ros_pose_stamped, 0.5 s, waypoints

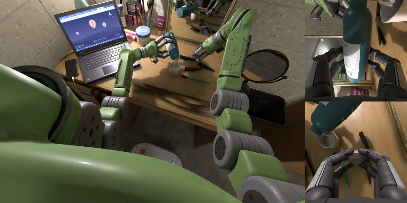R 672 -19 102, 13 40 -91, 95 -30 0, 8, tips 19 -11 145, 18 13 145, -18 12 145, -18 -12 145. L 690 132 105, 64 -77 0, 0 0 -100, 50, tips 19 34 146, 18 -33 146, -18 -35 146, -18 35 146. Camera 92 22 637, 40 15 -91, 35 -94 0
right_pose: {position: {x: 0.6715, y: -0.0194, z: 0.1024}, orientation: {x: -0.787, y: -0.577, z: -0.174, w: 0.129}}
right_gripper: {position: 0.0081}
right_thumb: {thumb_x: 0.0194, thumb_y: -0.0114, thumb_z: 0.1450}
right_index: {index_x: 0.0184, index_y: 0.0127, index_z: 0.1449}
right_middle: {middle_x: -0.0184, middle_y: 0.0125, middle_z: 0.1446}
right_ring: {ring_x: -0.0184, ring_y: -0.0123, ring_z: 0.1449}
left_pose: {position: {x: 0.6904, y: 0.1319, z: 0.1053}, orientation: {x: -0.243, y: 0.665, z: -0.664, w: 0.241}}
left_gripper: {position: 0.0504}
left_thumb: {thumb_x: 0.0186, thumb_y: 0.0337, thumb_z: 0.1458}
left_index: {index_x: 0.0184, index_y: -0.0327, index_z: 0.1458}
left_middle: {middle_x: -0.0184, middle_y: -0.0348, middle_z: 0.1460}
left_ring: {ring_x: -0.0184, ring_y: 0.0348, ring_z: 0.1460}

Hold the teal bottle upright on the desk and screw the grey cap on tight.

right_pose: {position: {x: 0.6714, y: -0.0196, z: 0.1025}, orientation: {x: -0.787, y: -0.577, z: -0.174, w: 0.129}}
right_gripper: {position: 0.0004}
right_thumb: {thumb_x: 0.0171, thumb_y: 0.0063, thumb_z: 0.1358}
right_index: {index_x: 0.0264, index_y: -0.0153, index_z: 0.1289}
right_middle: {middle_x: -0.0104, middle_y: -0.0135, middle_z: 0.1296}
right_ring: {ring_x: -0.0104, ring_y: 0.0147, ring_z: 0.1299}
left_pose: {position: {x: 0.6906, y: 0.1321, z: 0.0988}, orientation: {x: -0.331, y: 0.644, z: -0.673, w: 0.149}}
left_gripper: {position: 0.0355}
left_thumb: {thumb_x: 0.0185, thumb_y: 0.0097, thumb_z: 0.1388}
left_index: {index_x: 0.0184, index_y: 0.0010, index_z: 0.1340}
left_middle: {middle_x: -0.0184, middle_y: -0.0010, middle_z: 0.1355}
left_ring: {ring_x: -0.0184, ring_y: -0.0003, ring_z: 0.1350}
